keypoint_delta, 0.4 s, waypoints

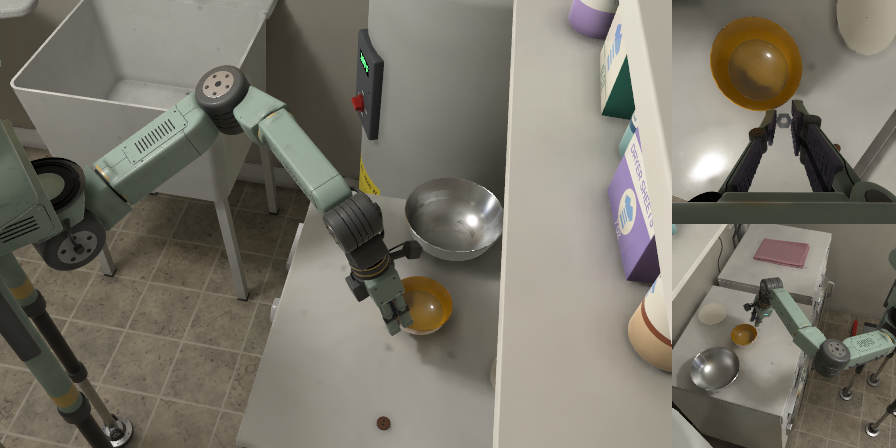R 112 948 599, 32 94 -6, 41 -20 -89, 18. Camera 1033, 1 76 65, 100 -1 0

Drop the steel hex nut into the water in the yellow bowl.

R534496541495501492507499512
